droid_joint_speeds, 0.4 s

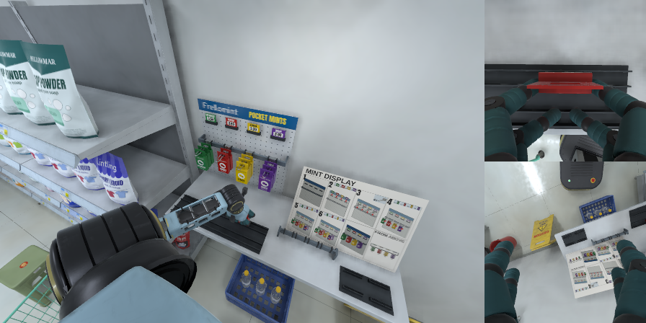R joints -14 147 46 101 -33 94 134, 375 -169 592, 0 0 -100, 0 100 0, 112, tips 19 -66 131, 19 66 131, -19 66 131, -19 -66 131. L joints -12 38 -4 107 25 -74 125, 416 373 84, 29 11 -95, 34 -94 0, 50, tips 19 33 131, 19 -33 131, -19 -12 127, -19 13 127. Torso joints 852. Base. Head 45 40. Camera 113 61 762, 54 54 -64, 71 -71 0

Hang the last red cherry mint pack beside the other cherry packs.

[0.00, 0.00, 0.00, 0.00, 0.00, 0.00, 0.00, 0.00, 0.000, 0.000, 0.000, 0.000, 0.000, 0.000, 0.000, 0.000, 0.000, 0.000, 0.000, 0.000, 0.02, 0.19, 0.24, 0.45, 0.26, -0.48, 0.09, 0.68, 0.000, 0.018, 0.005, 0.000, -0.026, 0.006, 0.000, -0.024, 0.005, 0.000, 0.024, 0.005, 0.000, 0.000, 0.000, 0.000, 0.00, 0.00]
